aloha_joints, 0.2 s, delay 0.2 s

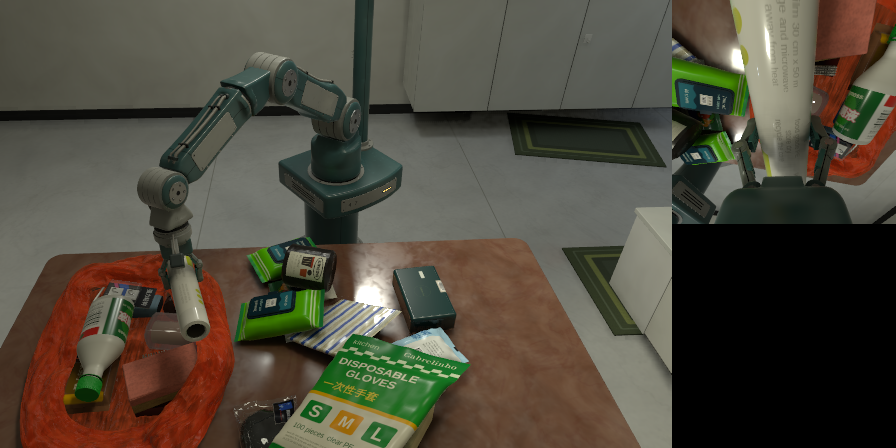R joints 66 48 61 7 65 -53, 308 -600 191, 14 -4 -99, -28 -96 0, 50. Base. Camera 1132 -859 943, -63 49 -60, 61 79 1
[1.158, 0.839, 1.070, 0.128, 1.140, -0.923, 0.72, 0.000, 0.000, 0.000]

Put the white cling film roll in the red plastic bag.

[1.204, 1.039, 0.880, 0.185, 1.099, -1.021, 0.63, 0.000, 0.000, 0.000]
